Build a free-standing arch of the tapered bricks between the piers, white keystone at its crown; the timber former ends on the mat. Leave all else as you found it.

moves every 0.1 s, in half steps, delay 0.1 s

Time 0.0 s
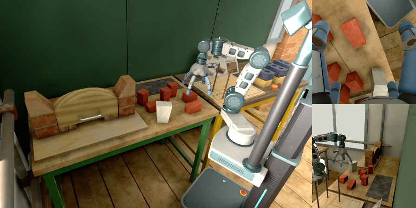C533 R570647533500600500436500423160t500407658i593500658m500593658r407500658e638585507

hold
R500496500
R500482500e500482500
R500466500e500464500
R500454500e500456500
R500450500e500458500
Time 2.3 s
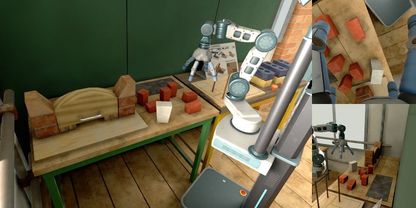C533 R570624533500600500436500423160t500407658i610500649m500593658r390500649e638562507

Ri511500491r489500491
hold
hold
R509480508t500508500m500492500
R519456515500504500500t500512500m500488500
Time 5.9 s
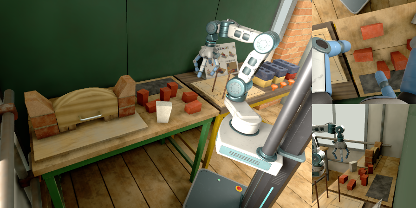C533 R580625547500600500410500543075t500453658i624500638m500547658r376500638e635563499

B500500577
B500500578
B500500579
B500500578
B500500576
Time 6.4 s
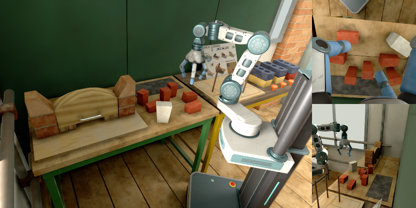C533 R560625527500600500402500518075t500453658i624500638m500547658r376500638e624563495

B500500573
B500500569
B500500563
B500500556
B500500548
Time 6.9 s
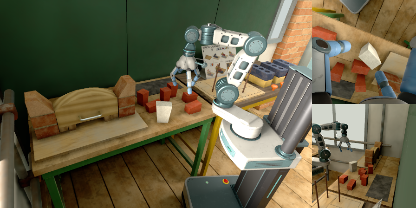C533 R544625499500600500401500487075t500453658i624500638m500547658r376500638e615563489

B500500540
B500500531
B500500522
B500500512
R501500503 B501500504
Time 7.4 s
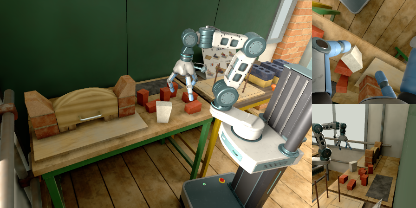C533 R539625484500600500404500473075t500453658i624500638m500547658r376500638e612563484

B506500500
B514500499
B522500499
B530500499
B537500500
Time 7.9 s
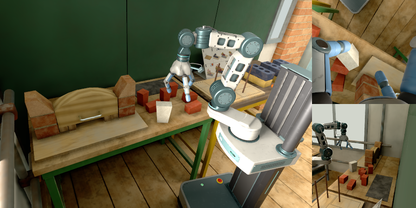C533 R534625482500600500404500472075t500453658i624500638m500547658r376500638e606563483

B544500500
B550500500
B555500500
B559500500
B563500500
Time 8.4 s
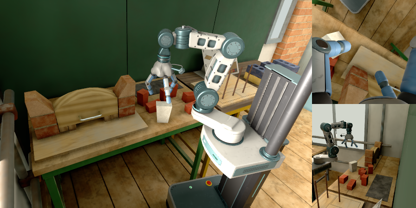C533 R509625476500600500404500472075t500453658i624500638m500547658r376500638e581563476

B566500499
B568500499
B569500500
B568500500
B567500500
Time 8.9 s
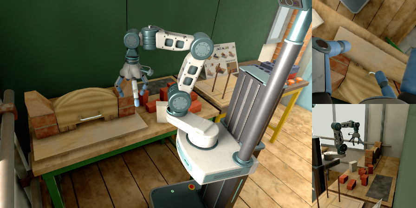C533 R474625465500600500404500473075t500453658i624500638m500547658r376500638e546563465

B565500500
B562500500
B558500500
B553500499
B547500499
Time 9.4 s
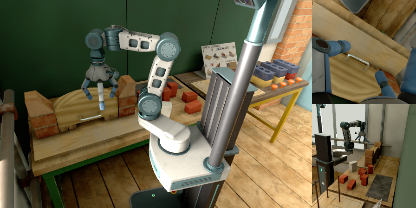C533 R439625456500600500404500473075t500453658i624500638m500547658r376500638e512563456

B540500500
B534500500
B527500500
B518500500
B510500500
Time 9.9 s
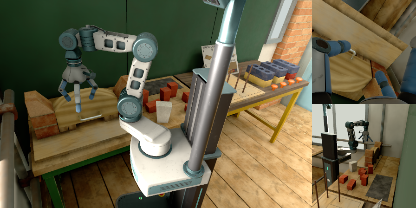C533 R420625450500600500404500473075t500453658i624500638m500547658r376500638e491563450

B503500499
B500500494
B500500487
B500500478
B500500471
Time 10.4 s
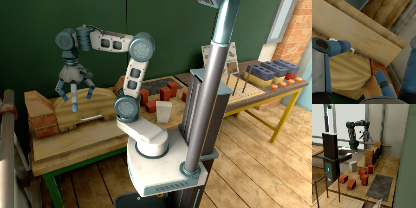C533 R417625451500600500403500474075t500453658i624500638m500547658r376500638e489563450

B500500464
B499500457
R501500503 B499500450
B500500445
B500500440
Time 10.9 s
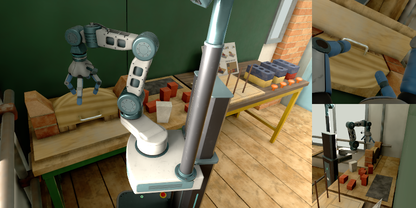C533 R422625466500600500401500489075t500453658i624500638m500547658r376500638e493563454

B500500435
B500500430
B500500427
B500500424
B500500421
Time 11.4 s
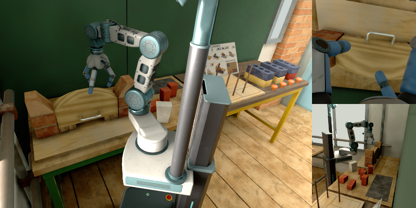C533 R434625488500600500401500512075t500453658i624500638m500547658r376500638e501563460

B500500419
B500500419
B500500419
B500500419
B500500420
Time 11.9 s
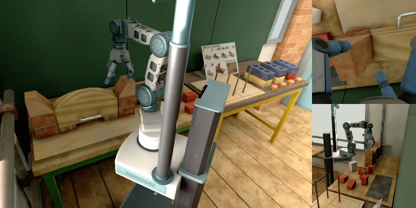C533 R459625513500600500410500545075t500453658i624500638m500547658r376500638e512563464

B500500423
B500500426
B500500430
B500500434
B500500439
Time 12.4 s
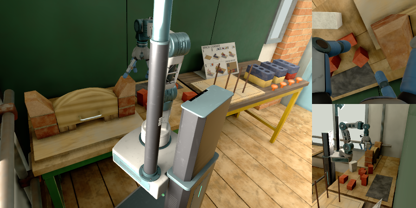C533 R487625527500600500427500569075t500453658i624500638m500547658r376500638e524563465

B500500444
B500500450
B500500457
B500500464
R498500499 B500500471
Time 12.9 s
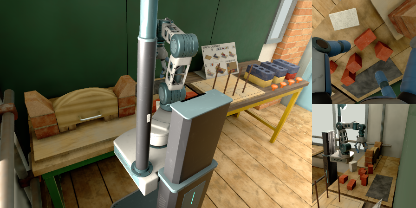C533 R509625531500600500443500582075t500453658i624500638m500547658r376500638e532563463

B500500478
B500500486
R497500501 B500500493
hold
hold
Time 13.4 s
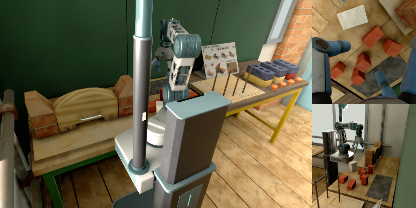C533 R517625532500600500450500586075t500453658i624500638m500547658r376500638e534563462

hold
R500486510
R502476526
R503490546
R506516562
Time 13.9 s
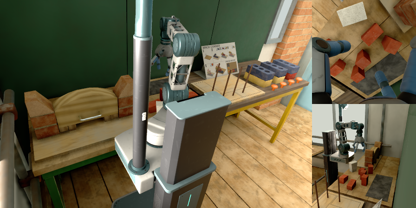C533 R517622536500600500450500586075t500453658i624500638m500547658r376500638e534562464

R510546570
R514566568
R518578561
R520582555
R521584551
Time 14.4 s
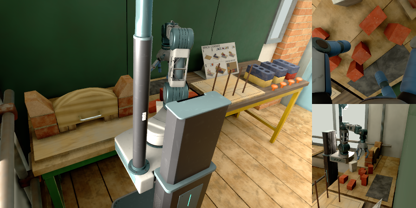C533 R520638553500600499449501586075t500453658i624500638m500547658r376500638e530561481

R521586551
R520586548
R519580542
R514564532503498499500
R510548521
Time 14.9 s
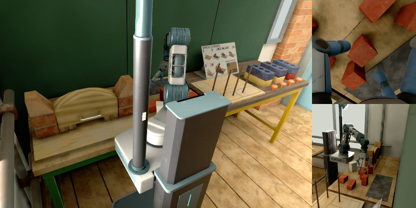C533 R525658565500600499449501586075t500453658i624500638m500547658r376500638e530565499

R505526511
hold
hold
hold
R500522500t500501500m500499500
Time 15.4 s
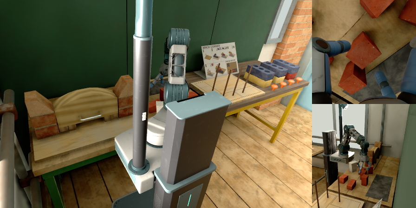C533 R526665568500600500449500586075t500453658i624500638m500547658r376500638e530567503

R501542498t500506499i499500501m500492499r501500501
R501548498t500501500i500500499m500499500r500500499
R501540498t500507499i499500501m500490498r501500501
R500524500t500499500i501500499m500501500r499500499
hold
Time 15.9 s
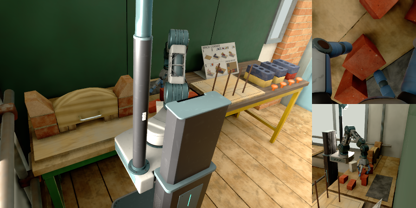C533 R526675567500600500449500586064t500458657i624500638m500541657r377500639e530569507

hold
hold
Rt500506500m500495500
R500502500t500511500m500489500
Rt500512500m500489500
R498502499t500502499i499500501m500496499r501500501
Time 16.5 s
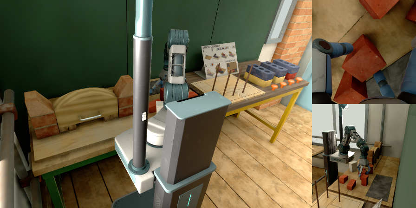C533 R526675568500600500449500586064t500459657i624500638m500542657r376500638e530569508

R500502500t500509496i497500503m500486495r503500503
R500504500t500518492i494500505m500472487r506500505
R500502500t500524489i493500506m500465481r507500506
R498494499t500523490i493500506m500466482r507500506
R495474497t500524490i493500505m500465482r507500505
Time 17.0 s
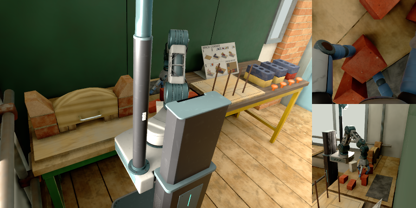C533 R526676567500600500449500586049t500465656i619500642m500534656r381500642e530570508

R490448493i493500505r507500505
R475426480i493500505r507500505
R458414466i493500505r507500505e493476439
R446412455i493500505m500464481r507500505e494478435
R445418450
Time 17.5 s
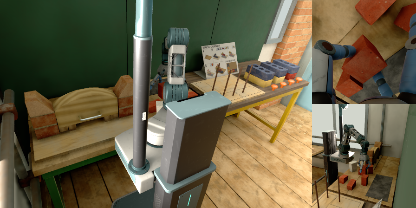C533 R522664564500600500449500586049t500466656i610500649m500534656r390500649e528565498

R442424447i499500500r501500500
R440426446i503500498r497500498
R441424445
R442424443i498500501r502500501
R447422444i498500501r502500501
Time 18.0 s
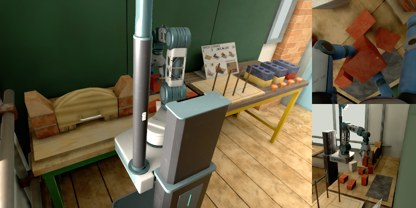C533 R505641549500600501449499586049t500466656i607500651m500534656r393500651e527561481

R452418443497502501500
R463414445i498500501r502500501
R470412445e514504476
R469420447i497500501r503500501e524502490
R468432448e517500497
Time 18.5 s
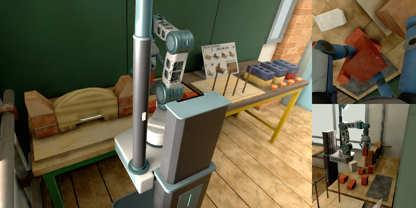C533 R494622535500600500450500586049t500466656i605500653m500534656r395500653e528562470

R450446449i497500502r503500502e502502501
R427460444i495500502r505500502
R412472444
R407478445i498500501r502500501
R405484447t500523491i499500500r501500500
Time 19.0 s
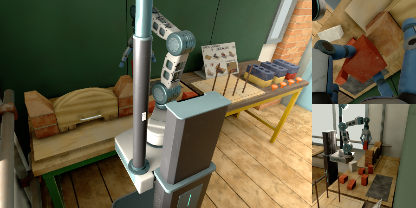C533 R478607519500600500450500586049t500466656i598500655m500534656r402500655e528562471

R404488448
R403490450
R400490451
R400492451
R402494452
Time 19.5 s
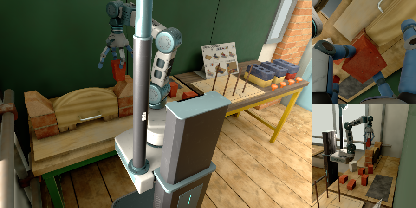C533 R455605507501600500450500587049t500466656i597500656m500534656r403500656e514562476

R404496453
R403498455
R401500453
R401500453
R403502455
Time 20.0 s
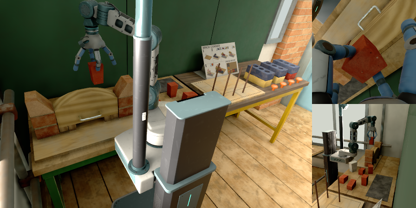C533 R426604492501600500450501587049t500466656i597500656m500534656r403500656e493561478

R403506457
R404508460
R404512460
R404518460e407526487
R405526461
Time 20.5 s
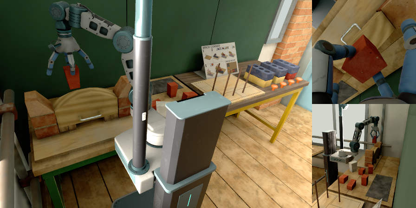C533 R399607481501600499450501586049t500466656i597500656m500534656r403500656e467564474

R415542468
R428558474
R451562483
R477554494
R494534498
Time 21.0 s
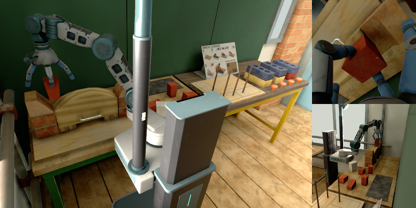C533 R378620472501600500450501586049t500466656i597500655m500534656r403500656e448572470

hold
R502498501
hold
hold
hold
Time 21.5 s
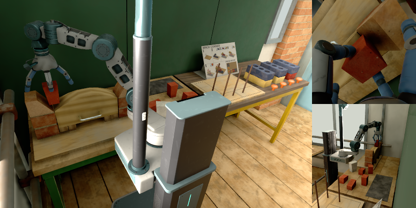C533 R377625472500600500450500586049t500466656i597500655m500534656r403500656e448572470

hold
R503494499
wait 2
R502496501
hold
R500498500
R493506495
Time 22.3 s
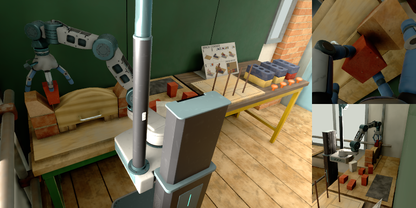C533 R377625472500600500450500586049t500466656i597500655m500534656r403500656e448572471

R487512491500498500500
R479506488
R474498485e475504483
R473496483e473500476
R472498481e474502477
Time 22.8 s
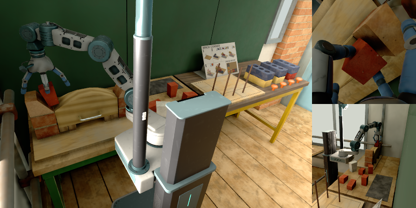C533 R372627470500600500449501586049t500466656i597500655m500534656r403500656e444574468

R472502481e474506477
R476504486e478506480
R488510492e494502491
R502514501e509496501
R508516506e514490500
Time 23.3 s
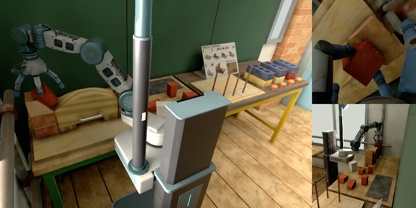C533 R367629466500600500449500586049t500466656i597500655m500534656r403500656e438574464

R509518504e514486497
R511516502e514488500
R508516503
R503510502
hold
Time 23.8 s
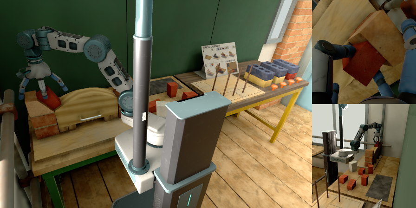C533 R370633468500600500449500586049t500466656i597500655m500534656r403500656e441572464

hold
R500504500t500516494m500473488
Rt500505498m500492497
R498502499t500499500m500501500
R500498500t500497500m500503500
R500486500t500496500m500504500
R501470503
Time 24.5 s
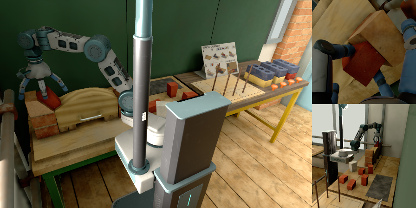C533 R370633468500600500449500586054t500464656i597500655m500537657r403500656e442572464

R502466501t500498500i502500499r498500499
R502470501t500498500i512500494m500502500r488500494
R502482501t500497501i518500490m500502501r482500490
Rm500502501r485500491
R500498500i514500490m500502501r486500490
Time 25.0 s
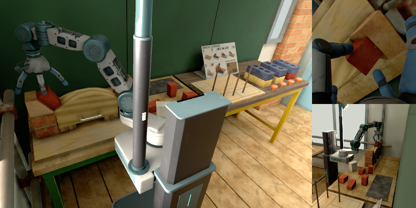C533 R370626468500600500449500586062t500459657i607500651m500540657r393500651e441571463

Ri511500491r489500491
hold
R502496501t500494500i505500496m500506500r495500496
R507476505
R519452508t500496500
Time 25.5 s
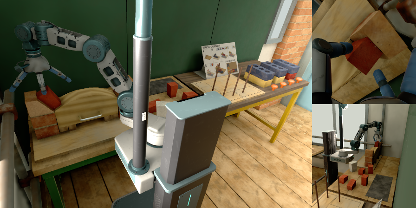C533 R370626468500600500449500586067t500457657i623500639m500543658r377500639e441572463

R545438519
R570438532
R588448541
R594460543
R597470545
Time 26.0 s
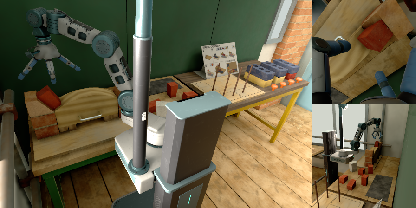C533 R384611475499600500449500586076t500453657i624500638m500548658r376500638e453566465

R600476545
R600482545
R600486545
R601490548
R601492548
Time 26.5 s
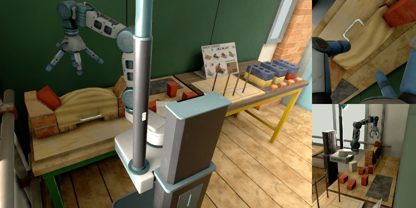C533 R410605487499600500449500586076t500453657i624500638m500548658r376500638e478561469

R602494549e580502507
R603496547e577504505
R603498547e573504497
R600498545e566506492
R600500545
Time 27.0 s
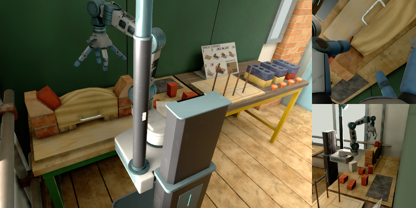C533 R438604500499600500449500586076t500453657i624500638m500548658r376500638e500562470

R601504548
R601506548
R602508546
R602512546
R601516548501502498500
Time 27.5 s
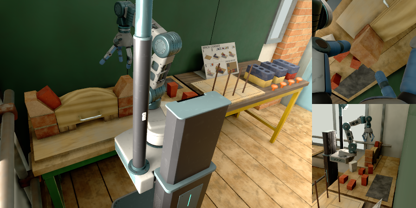C533 R463605511499600499449500586076t500453657i624500638m500548658r376500638e515564466

R598522548
R592530549
R581544551
R567558554
R550574554
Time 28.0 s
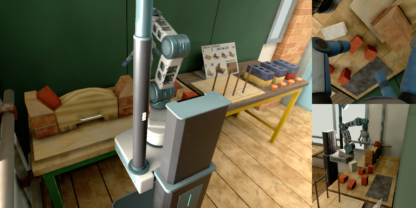C533 R491613525499600499449500586076t500453657i624500638m500548658r376500638e523564463

R538586553
R546584553
R560576554
R570570553503502499500
R577564551
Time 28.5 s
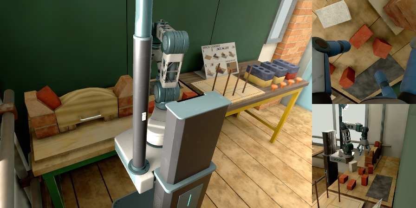C533 R505633540500600499449501586076t500453657i624500638m500548658r376500638e523562471

R580560550
R582558550
R585556549
R588554549
R588554549
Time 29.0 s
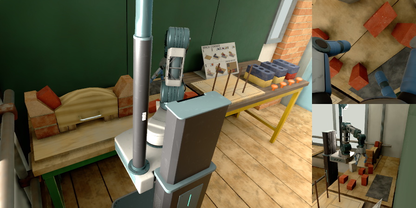C533 R527650553500600499450501586076t500453657i624500638m500548658r376500638e527562485

R588552549
R586552548
R588552549
R587554546501502498500
R583552545
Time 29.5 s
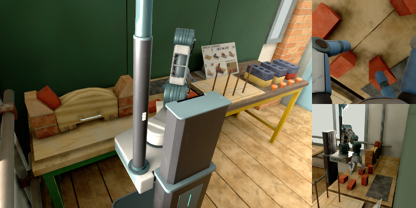C533 R551664565500600499450500587076t500453657i624500638m500548658r376500638e537567502

R568544535
R546534525
R523520513
R508506506
R502500501
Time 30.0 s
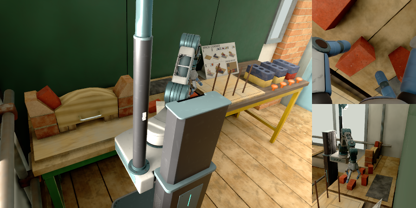C533 R566674573500600499450501587076t500453657i624500638m500548658r376500638e546575513

hold
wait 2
R497500501
hold
R497500501
hold
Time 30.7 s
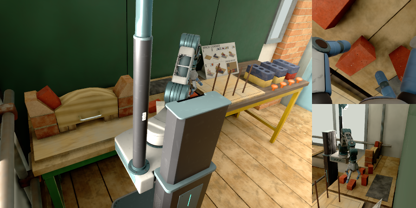C533 R566674573500600500451500587076t500453657i624500638m500548658r376500638e546575513

hold
R500522500m500499500
R500544500t500506499i499500501m500491498r501500501
R502550501t500503500i500500499m500497500r500500499
R502548501t500508499i499500501m500488498r501500501
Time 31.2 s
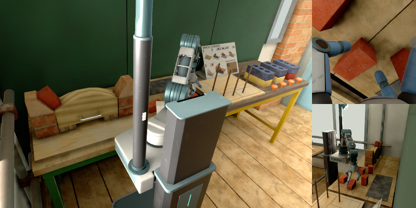C533 R566680573500600499451501587069t500456657i624500639m500544657r377500639e546576515

R500544500t500499501i501500499m500502501r499500499
R500540500
R500524500m500505501
hold
hold
